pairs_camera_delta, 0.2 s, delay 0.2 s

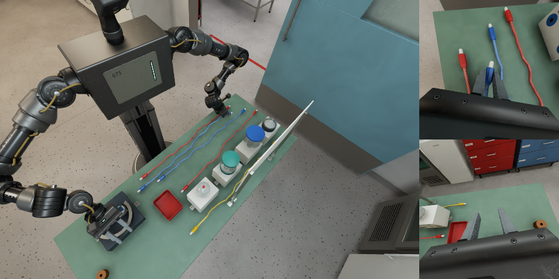R -326 363 739, 56 74 38, -60 68 -43, 40. L 121 -174 1298, 49 24 84, 36 82 -45, 16. Base. Camera 1077, 6 -50 -87

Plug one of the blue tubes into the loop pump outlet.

R: position x=+0 y=+0 z=+0 | L: position x=+23 y=+2 z=-30 rotation rx=-0.8 ry=+9.7 rz=+14.8 grip=-15 | base forward=+0 left=+0 turn_left=+0.0
